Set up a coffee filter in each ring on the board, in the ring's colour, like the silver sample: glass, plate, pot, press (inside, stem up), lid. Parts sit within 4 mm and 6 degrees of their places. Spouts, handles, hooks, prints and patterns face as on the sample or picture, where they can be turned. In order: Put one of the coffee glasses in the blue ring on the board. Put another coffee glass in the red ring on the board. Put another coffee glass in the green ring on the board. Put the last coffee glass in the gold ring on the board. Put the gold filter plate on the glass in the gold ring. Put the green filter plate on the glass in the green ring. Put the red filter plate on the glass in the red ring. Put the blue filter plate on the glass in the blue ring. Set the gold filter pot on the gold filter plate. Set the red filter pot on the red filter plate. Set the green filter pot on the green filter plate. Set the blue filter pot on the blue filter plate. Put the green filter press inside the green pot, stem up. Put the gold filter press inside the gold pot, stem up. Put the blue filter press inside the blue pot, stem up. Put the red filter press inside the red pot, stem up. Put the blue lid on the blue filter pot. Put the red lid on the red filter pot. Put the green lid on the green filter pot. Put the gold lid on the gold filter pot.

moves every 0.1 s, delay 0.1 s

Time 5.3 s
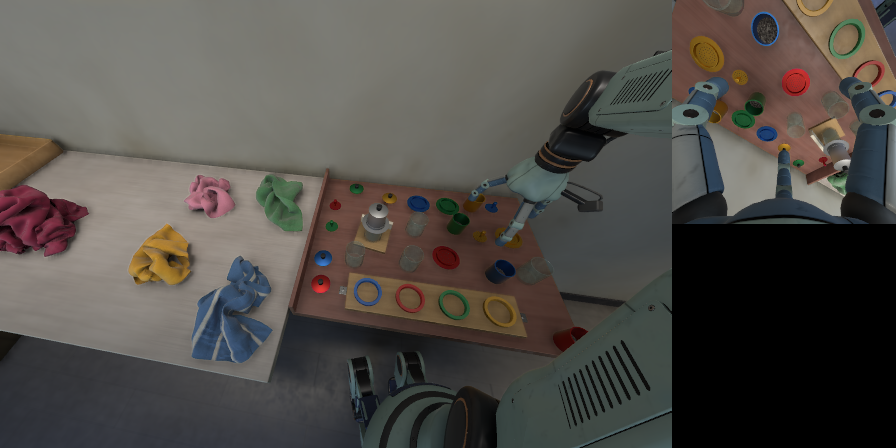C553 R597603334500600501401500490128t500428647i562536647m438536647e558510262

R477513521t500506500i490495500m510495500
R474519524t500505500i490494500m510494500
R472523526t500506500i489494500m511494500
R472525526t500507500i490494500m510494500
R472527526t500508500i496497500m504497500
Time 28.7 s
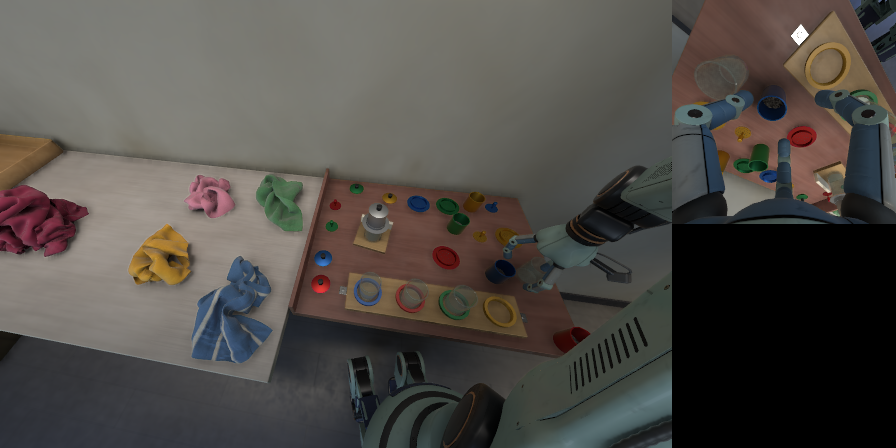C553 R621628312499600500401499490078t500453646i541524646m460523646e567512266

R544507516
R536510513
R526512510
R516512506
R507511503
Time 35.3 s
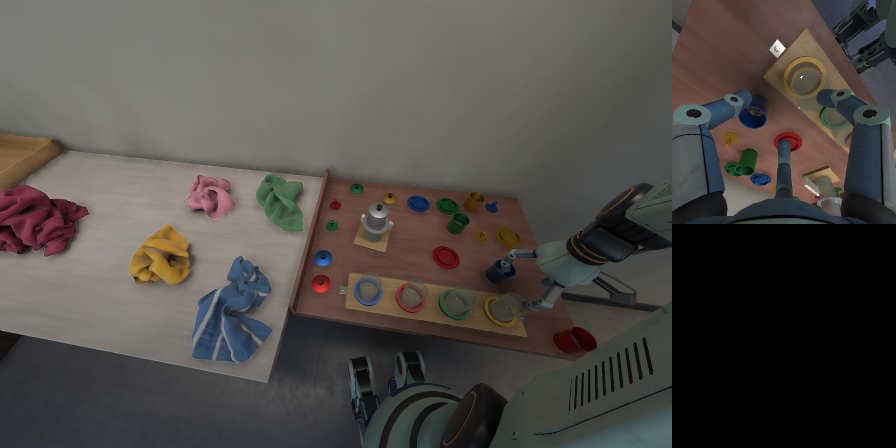C553 R615628304500600500400500490082t500451646i543525647m458525646e561510260

R525508542
R525512543
R525515543
R525516543
R524517542
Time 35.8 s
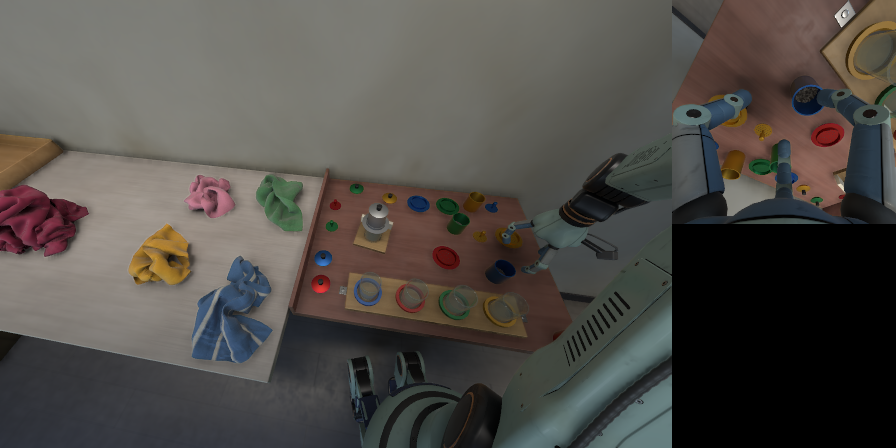C553 R629633328500600499401499490082t500451646i543525647m458525646e576519276

R523518540
R523519538
R521520536
R517519529
R513518521
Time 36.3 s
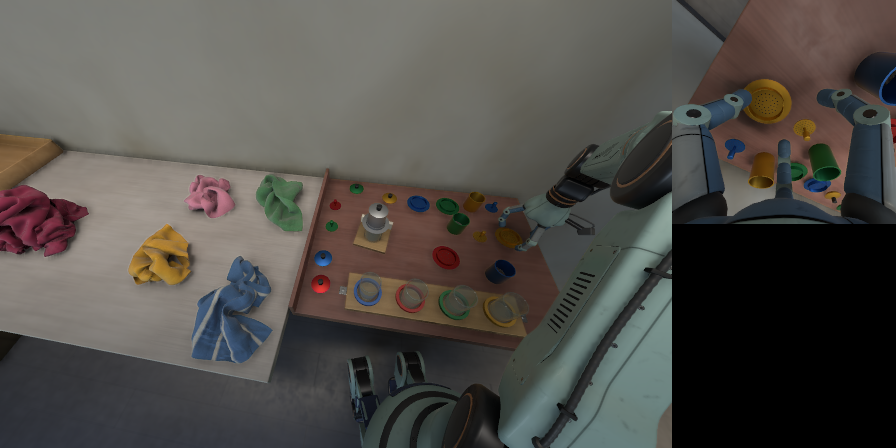C553 R640643348499600499401499490082t500451646i543525647m458525646e589535292

R508514513
R504511507
hold
hold
hold
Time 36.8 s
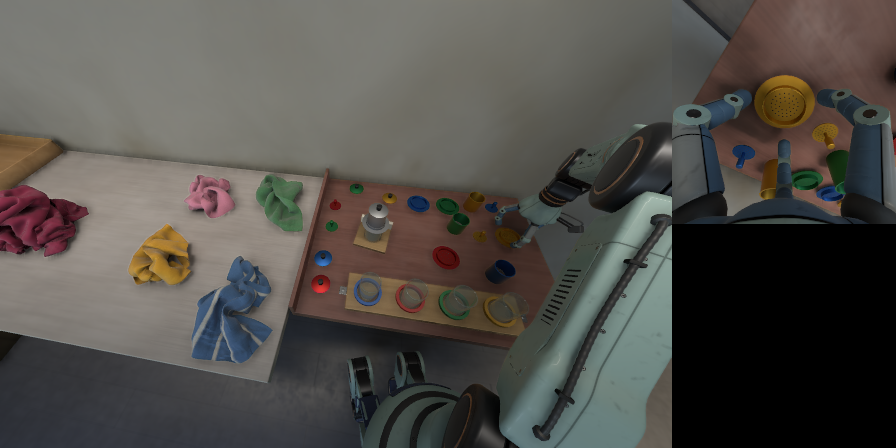C553 R643649353500600500401500490082t500451646i543525647m458525646e593542297

R500500500
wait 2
R500503499t500505500i496497500m504497500
R500507499
R500510499t500505500i496498500m504497500
R499511500t500505500i496498500m504498500
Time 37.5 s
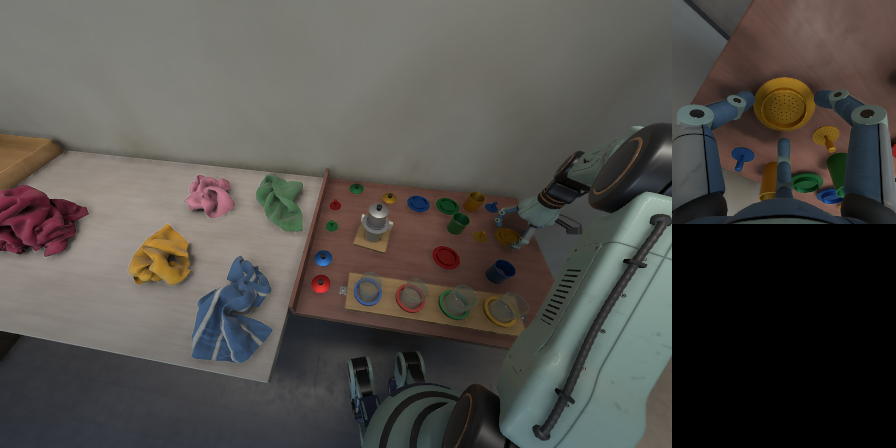C553 R643651353500600500401500490075t500455646i540523647m461523646e593543297

R499509500t500505500i496498500m504498500
R500505500t500504500i496498500m504498500
Rt500504500i496498500m504498500
Rt500504500
Rt500505500i496497500m504497500
Rt500499500i496497500m504497500
Rt500503499
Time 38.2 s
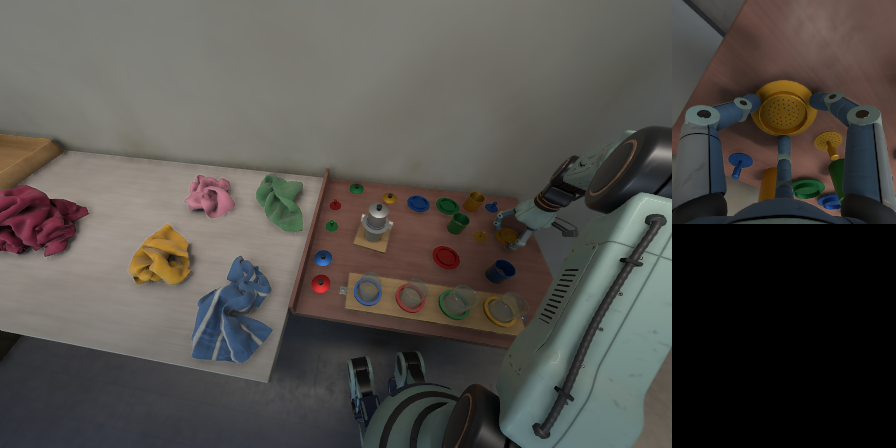C553 R643654353500600500401500490064t500461647i535520647m465520647e594544298

Rt500506498i492495498m508495498
Rt500510498i488493497m512493497
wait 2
R500498499
R499491498
R496482494
R492477487
R487473478
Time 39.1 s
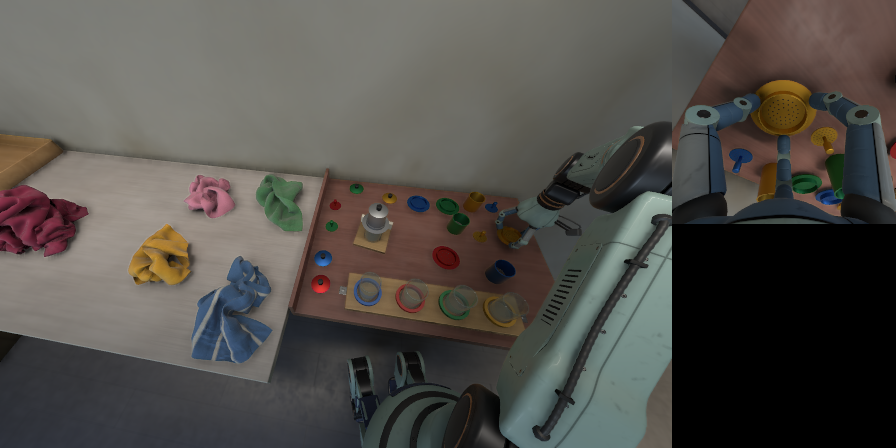C553 R642650352500600500401500490064t500461646i535520647m465520647e592541296

R483473471
R480474465
R478478462
R476480460
R476482459
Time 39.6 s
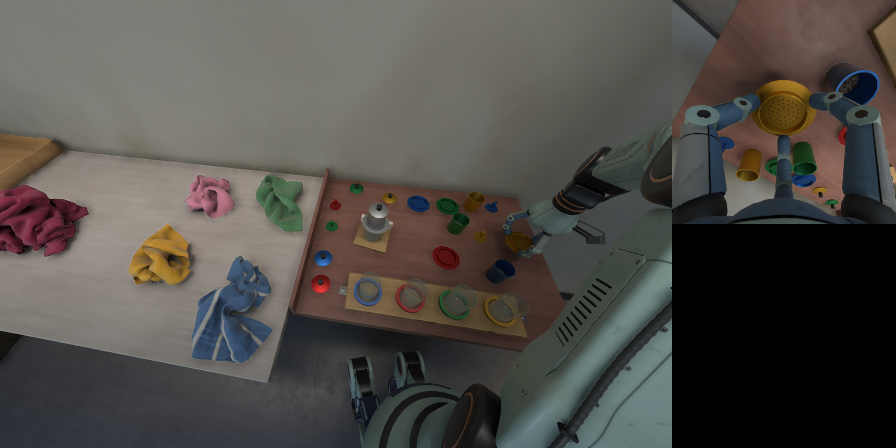C553 R633636336500600501400500490064t500461646i535520647m465520647e582525283

R476483459
R476484459
R475486459
R475489458
R475492459
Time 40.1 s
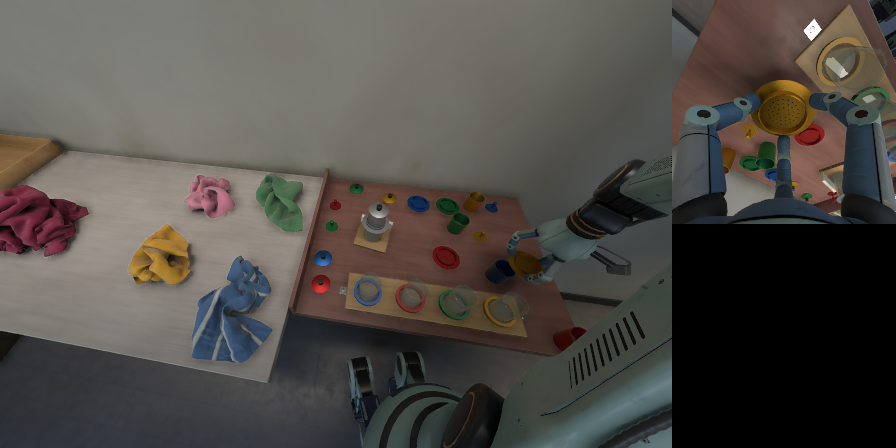C553 R620627313500600501400501490064t500461646i535520647m465520647e567513266

R478497462
R482504469
R487511478
R493512488
R497511495
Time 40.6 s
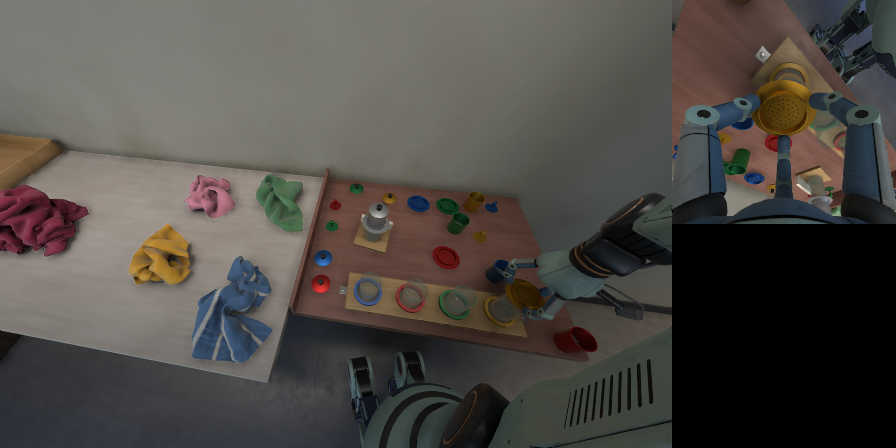C553 R609627295500600501401500490064t500461646i535520647m465520647e556508254

hold
R500502500
hold
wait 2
R500502500
R499504500
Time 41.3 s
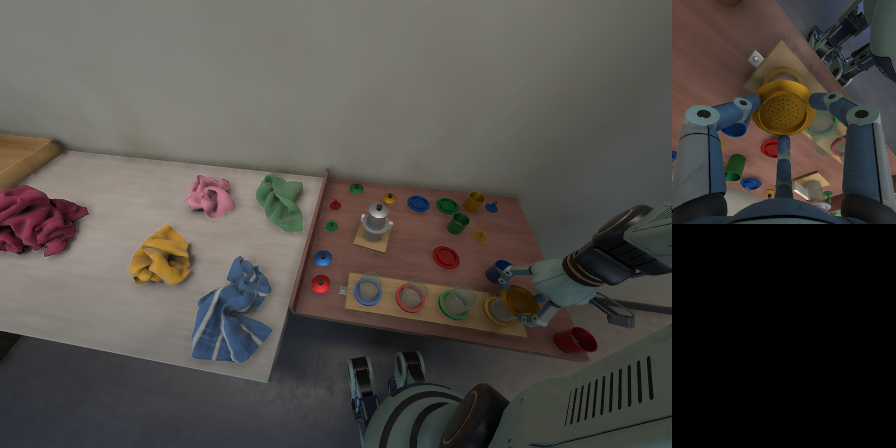C553 R608630293500600500400500490064t500461646i535520647m465520647e556508255

R499506500
R500506500
R500504500
R500503500
hold
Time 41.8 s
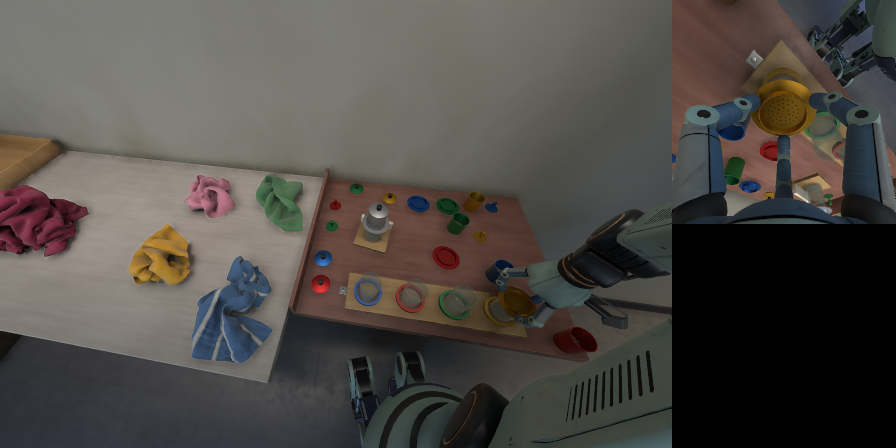C553 R608633293500600500400500490064t500461646i535520647m465520647e558509256

hold
R500500500
R500499500t500505499i493496498m507496498
Rt500496500i501501500m499501500
R500498500t500490500i507504500m493505500
R500494500500501500500t500489500i508505500m491505500
R500489502500502500500t500493500m493504500
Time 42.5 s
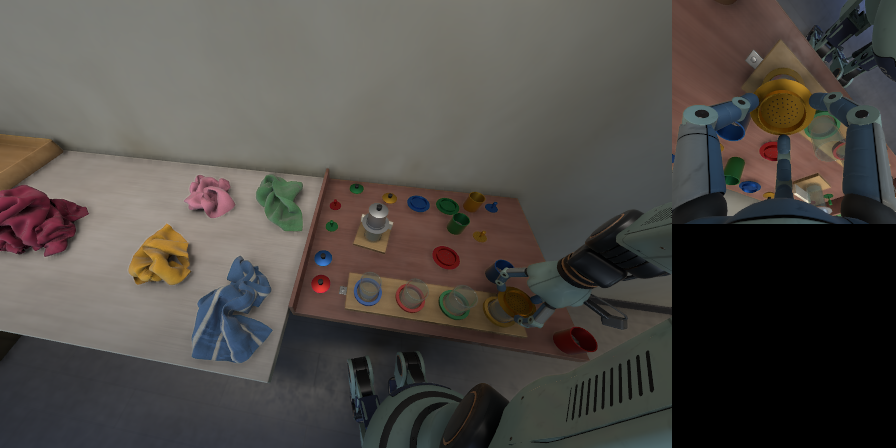C553 R608632293500600500400500490068t500457646i537521647m464521647e558509256

R499485509500505500500
R499483519500507500500
R499486532500509500500
R498493542500511500500
R497499548500511500500
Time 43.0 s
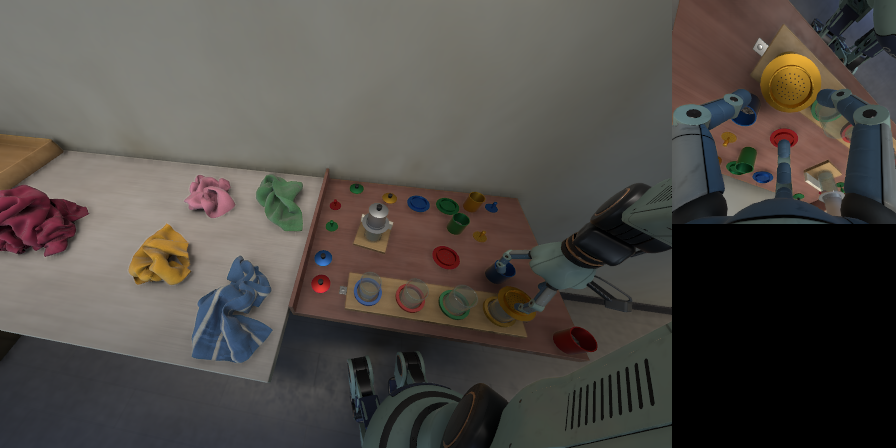C553 R608625302500600500400500501083t500450646i543525647m457525647e556509256

R498502550500511500500
R498505550501511500500
R498507550501511500500
R498508550501511500500
R498509551501512500500
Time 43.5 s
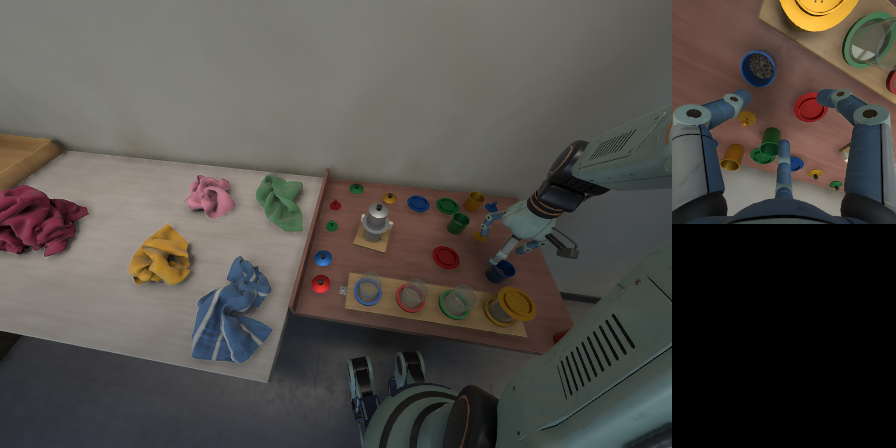C553 R606626329500600499402501522083t500450646i543525647m457525647e564514270

R498510550501511500500
R498511549501511500500
R498512549501511500500
R498513549501511500500
R498514549501511500500
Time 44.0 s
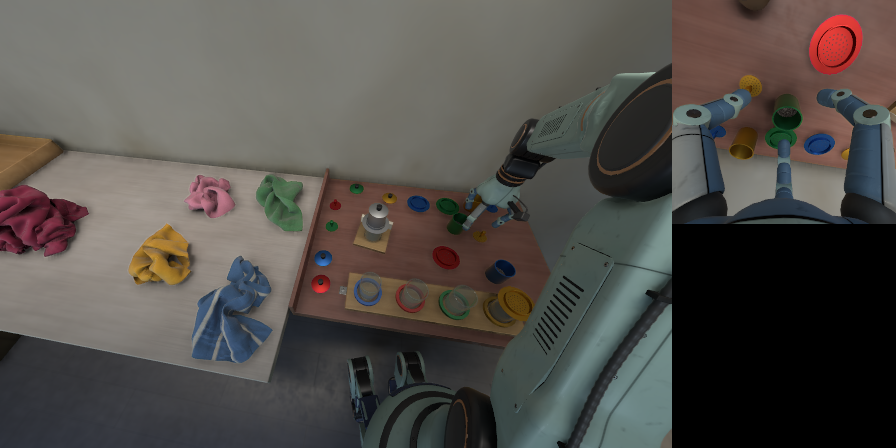C553 R605632356500600499409500542083t500450646i543525647m457525647e571526289

R497516548501511500500
R498518545501512500500
R498520541501512500500
R499521531501510500500
R500520522501509500500
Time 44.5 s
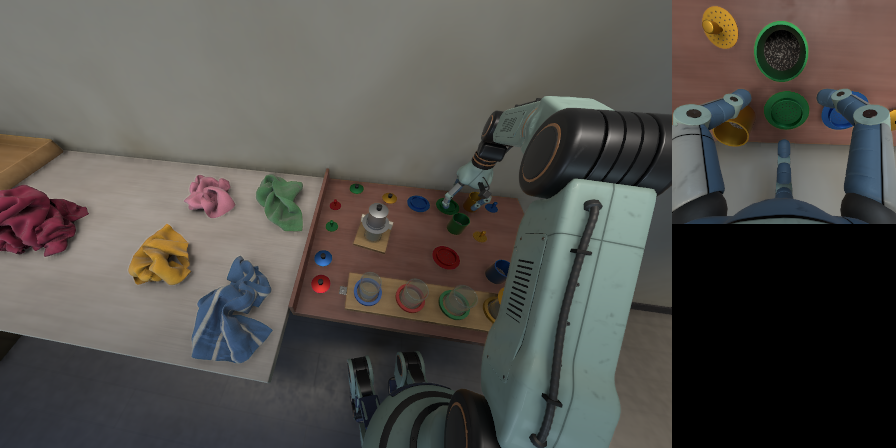C553 R603641381500600499421500561083t500450646i543525647m457525647e574544307

R500516513501507500500
R500512505501504500500
R500506501501502500500
hold
hold
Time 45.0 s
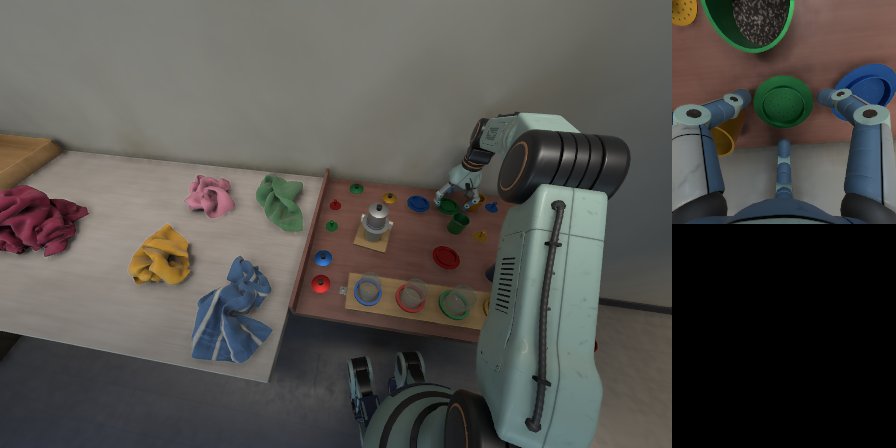C553 R603649388500600500428500569083t500450646i543525647m457525647e576552312

hold
hold
R500504500t500505500i496497500m504497500
R500507500
R500510500t500505500i496498500m504498500
R500511499t500505500i495498500m505498500
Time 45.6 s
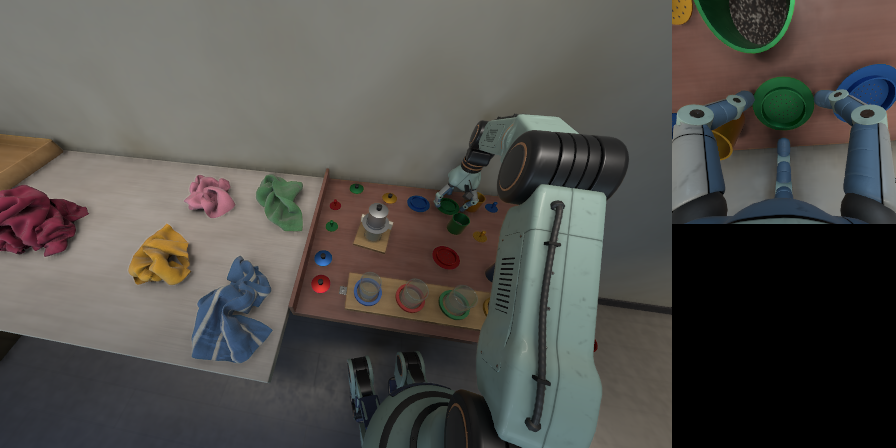C553 R603651388500600500428500569077t500454646i540523647m460523647e576553312

R500509500t500505500i495498500m504498500
R500505501t500505500i496497500m504498500
Rt500505500i496497500m504497500
Rt500505500i495497500
Rt500500501m504498500
Rt500502500i498499500m502499500
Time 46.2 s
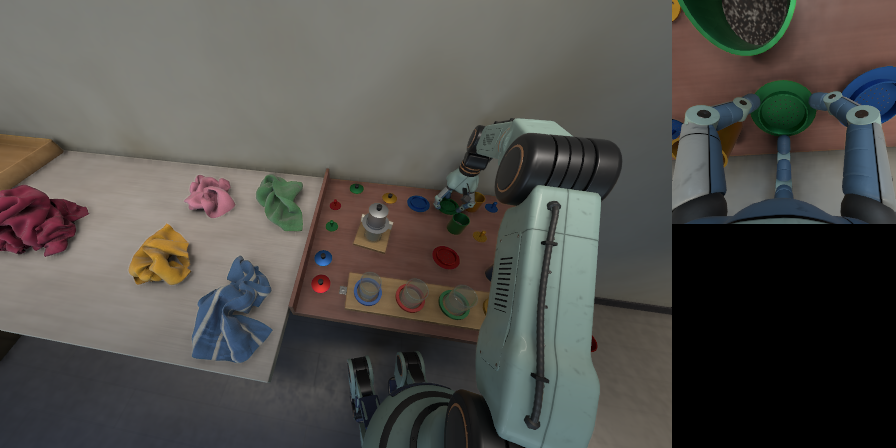C553 R603654388500600501428499569064t500461647i535520647m465520647e576554313

Rt500505499i493497499m506497499
Rt500509497i489494497m511494497
Rt500510497i487493497m512493497
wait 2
R500497499
R500490499
R500479498
R499469495
R497461488
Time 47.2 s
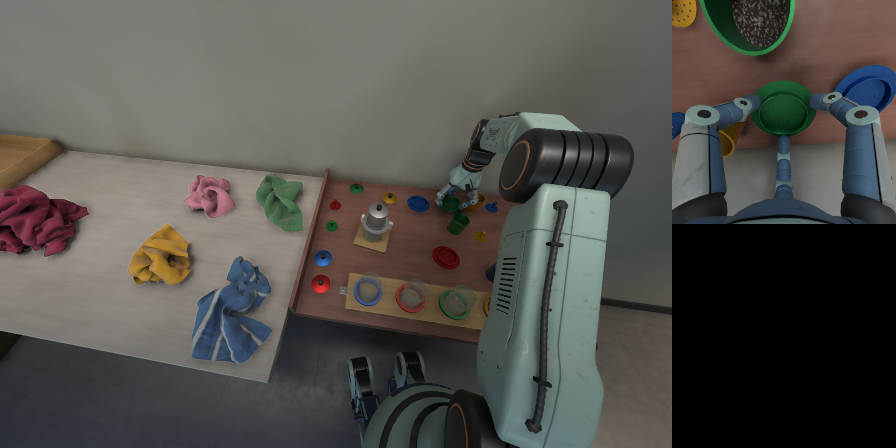C553 R603647387500600500428499569064t500461646i535520647m465520647e576552312

R495457481
R493460471
R490465462
R488472455
R487480451
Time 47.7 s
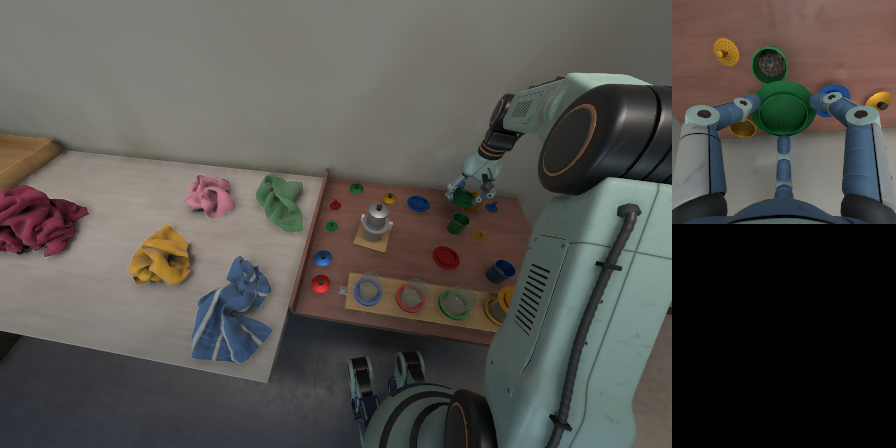C553 R599627372500600501428499569064t500461646i535520647m465520647e571533298

R486488449
R486493448
R486498448
R486501447
R486502446
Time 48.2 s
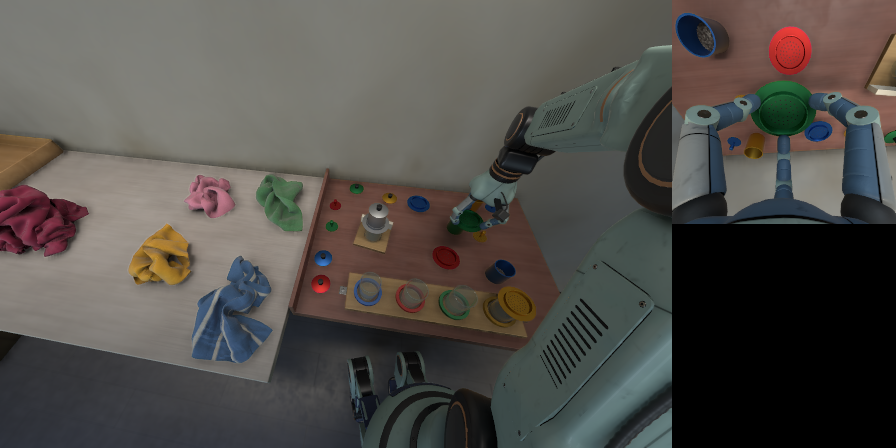C553 R592622344500600501428499569064t500461646i535520647m465520647e562516276

R486503447
R486505448
R486506447
R487506450
R488508453
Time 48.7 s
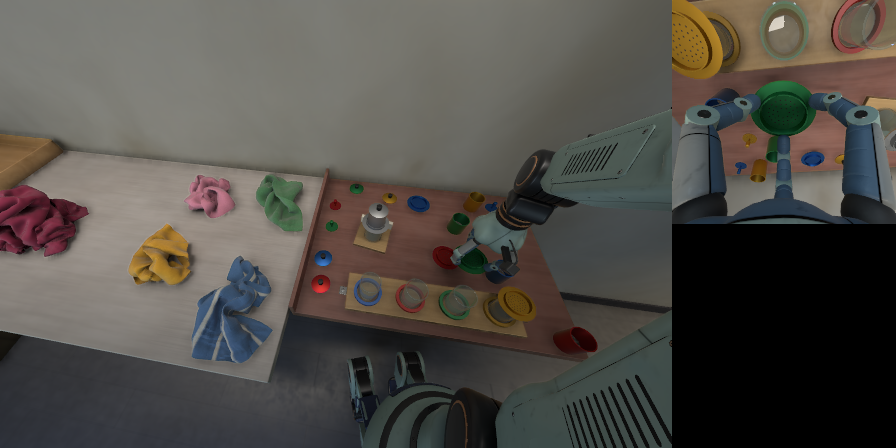C553 R584624315500600501428499569064t500461646i535520647m465520647e554508255

R490509461
R492510471
R495510481
R497509490
R499506496
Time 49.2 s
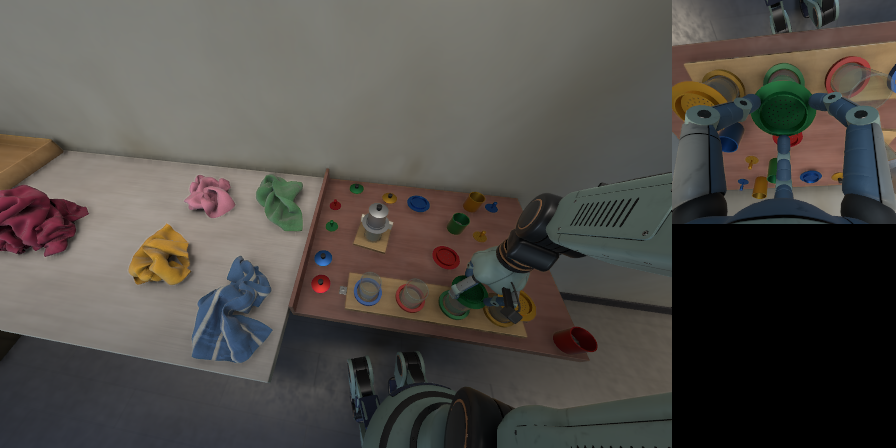C553 R580629298500600501428500569064t500461646i535520647m465520647e548507243

hold
hold
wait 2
R499502500
R499504500
R500505500
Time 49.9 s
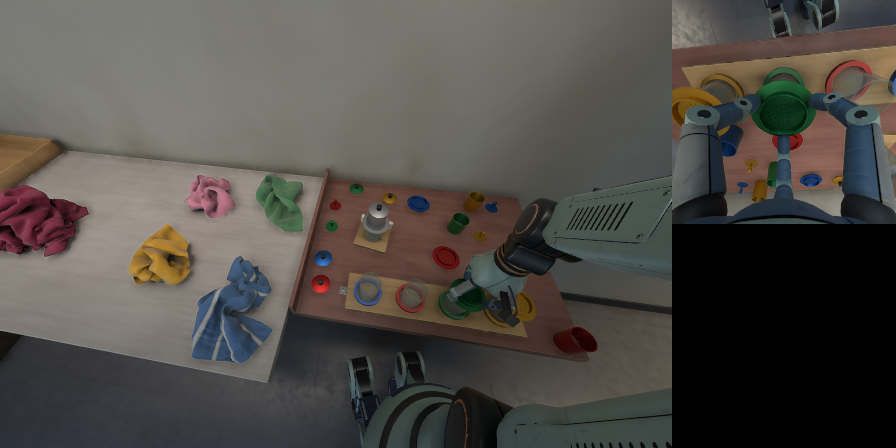C553 R580630298500600500428500569064t500461646i535520647m465520647e549507243

R500505500
R500505500
hold
hold
R500500500
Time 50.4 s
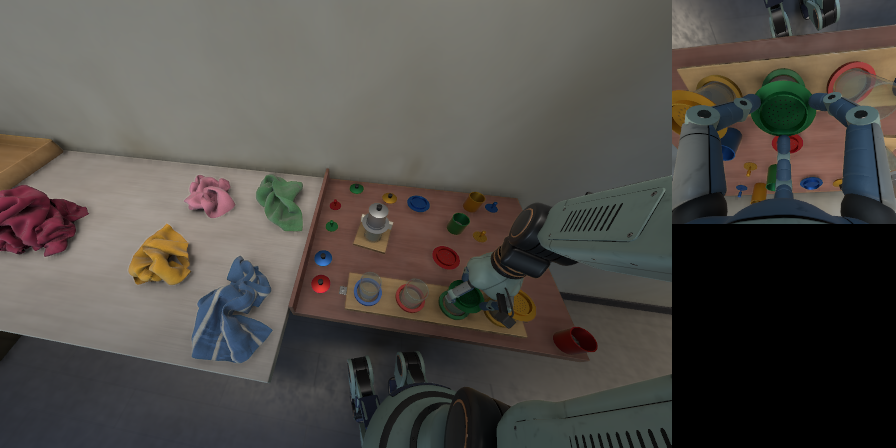C553 R580633298500600500428500569064t500461646i535520647m465520647e550507245

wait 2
Rt500508498i489494497m511494497
R500499500t500500499i497498499m504498499
Rt500492500i505503500m495503500
R500498500t500489500i508505500m492505500
R500494501i509505500
R500489502i505503500
R502487511i502501500
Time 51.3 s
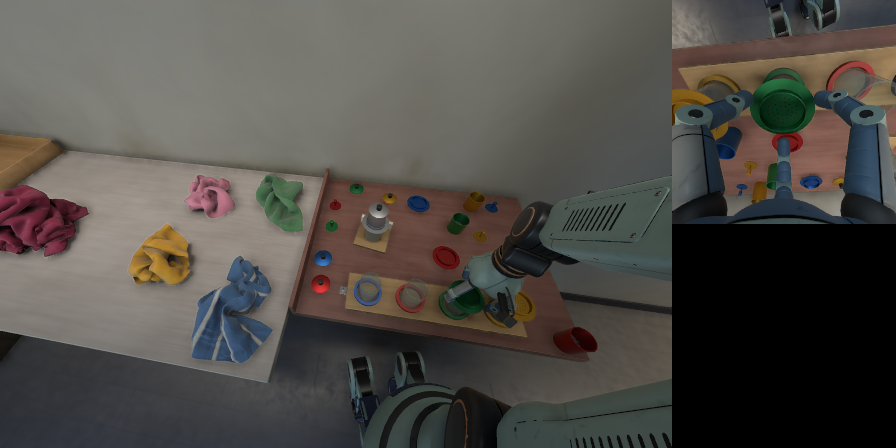C553 R580631298500600500428500569080t500452646i541524647m459524647e549507244

R505488524
R507495537
R508502546
R509510552
R509517550
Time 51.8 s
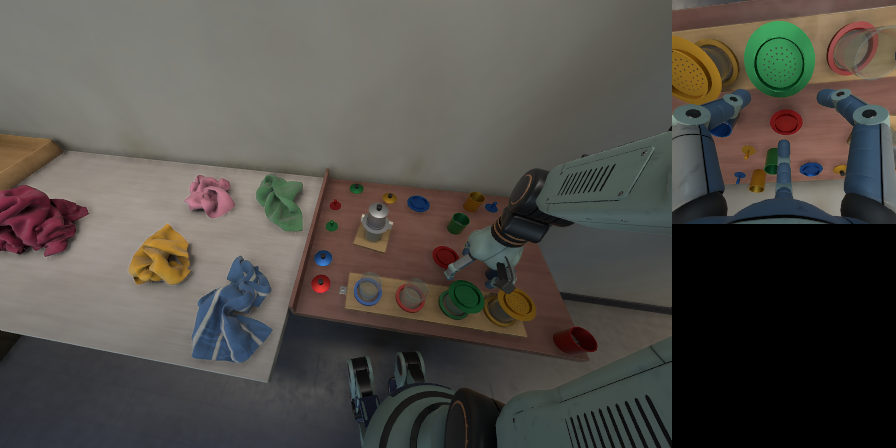C553 R582627313500600500428500569083t500450646i543525647m457525647e553508254

R508526542
R507533534
R504534522
R501531511
R500524504
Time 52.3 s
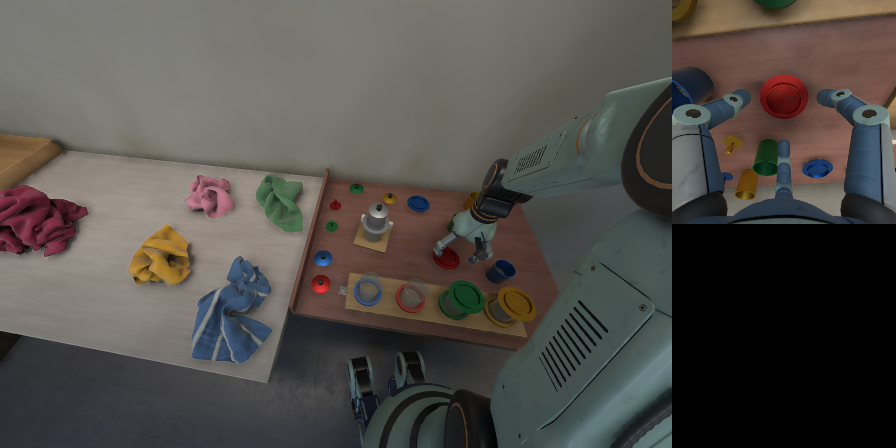C553 R586642334500600499428500569083t500450646i543525647m457525647e562517277

R500515501
R500507500
hold
hold
hold
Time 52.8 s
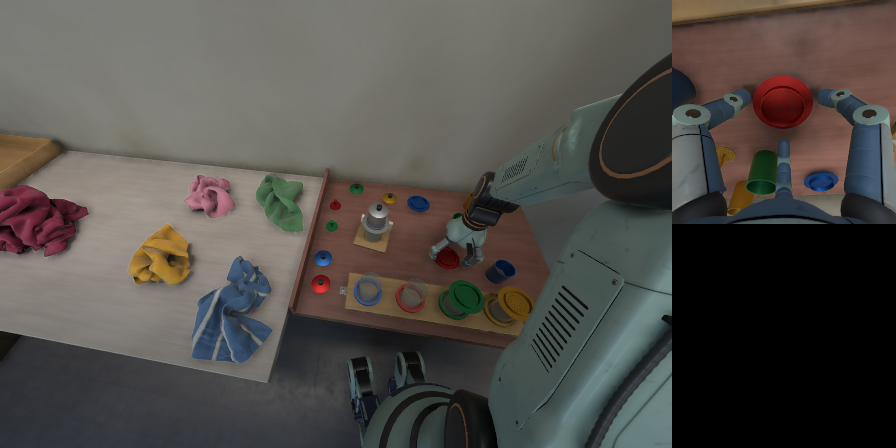C553 R586649335500600500428500569083t500450646i543525647m457525647e564520282

hold
R501503500t500505500i496497500m504498500
R501507500
R501510500t500505500i496498500m504498500
R500510499t500505500i495498500m504498500
R500508499t500505500i495498500m504497500
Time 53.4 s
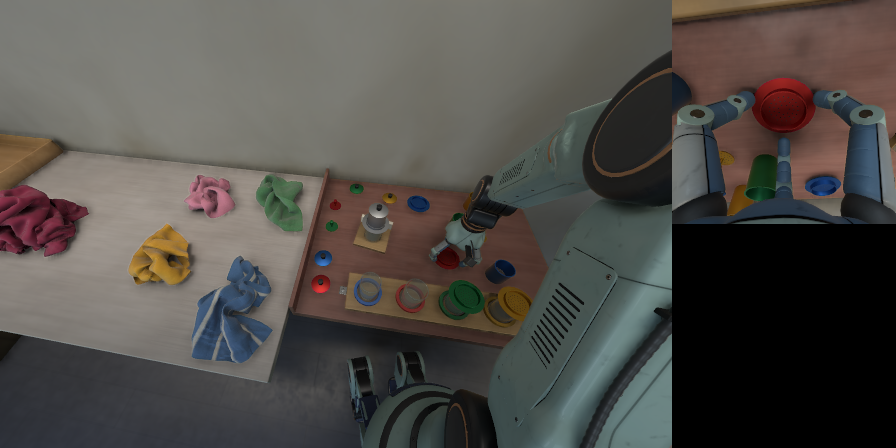C553 R586652335500600500428500569074t500456646i539522647m461523647e564521284

R500505500t500505500i496497500m504497500
Rt500505500i495497500m504497500
Rm504498500
Rt500505500m505498500
Rt500505500m505498500
Rt500499500i495497500
